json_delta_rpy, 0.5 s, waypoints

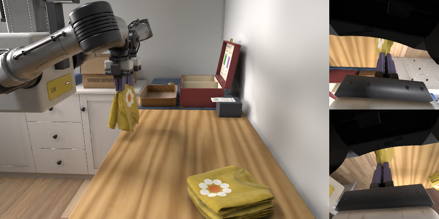R 337 -32 212, -2 0 -100, 99 -12 -2, 3. L 349 73 211, -2 0 -100, -99 12 2, 3. Base. Camera 575 -971 427, -7 95 -31, 100 7 -1

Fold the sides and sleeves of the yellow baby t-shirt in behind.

{"right": {"position": {"x": 3.9, "y": -0.9, "z": -35.0}, "rotation": {"roll": 1.0, "pitch": 7.0, "yaw": 0.1}, "grip": 0.00}, "left": {"position": {"x": 4.2, "y": 0.4, "z": -35.2}, "rotation": {"roll": 0.5, "pitch": 6.7, "yaw": 0.1}, "grip": 0.00}, "base": {"forward": 0.0, "left": -0.1, "turn_left": 0.0}}
